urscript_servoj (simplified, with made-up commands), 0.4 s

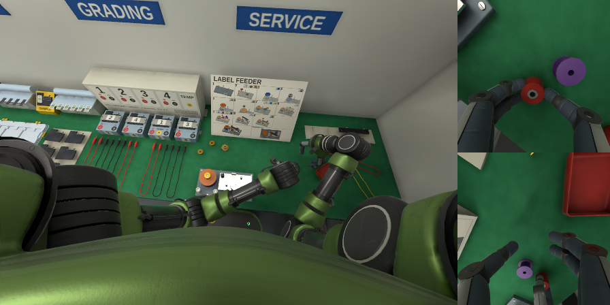R joints 26 -4 125 36 -99 127, 427 -321 85, 0 0 -100, -77 -63 0, 46, tips 0 -32 145, 12 31 147, -12 31 147. L joints -63 8 102 -13 -72 -160, 324 -208 37, 0 0 -100, 73 -68 0, 27, tips 0 23 145, 12 -21 147, -12 -23 147. Torso joints 602. Base. Camera 93 4 785, 42 4 -91, 10 -100 0
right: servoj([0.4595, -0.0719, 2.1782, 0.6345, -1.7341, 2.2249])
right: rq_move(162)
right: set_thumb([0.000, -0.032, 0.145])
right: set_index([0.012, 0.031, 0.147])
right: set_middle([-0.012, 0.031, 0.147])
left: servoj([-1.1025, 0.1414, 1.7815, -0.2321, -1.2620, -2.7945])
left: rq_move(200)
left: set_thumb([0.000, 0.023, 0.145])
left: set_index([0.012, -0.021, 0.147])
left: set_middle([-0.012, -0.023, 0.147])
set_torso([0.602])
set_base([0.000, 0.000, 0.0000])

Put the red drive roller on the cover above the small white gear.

right: servoj([0.4586, -0.0723, 2.1790, 0.6339, -1.7339, 2.2256])
right: set_index([0.012, 0.030, 0.147])
right: set_middle([-0.012, 0.030, 0.147])
left: servoj([-1.0372, 0.1222, 2.0212, -0.2707, -1.4915, -2.7783])
left: rq_move(230)
left: set_thumb([0.000, 0.015, 0.143])
left: set_index([0.012, -0.014, 0.145])
left: set_middle([-0.012, -0.015, 0.145])
set_base([0.000, 0.000, -0.0002])
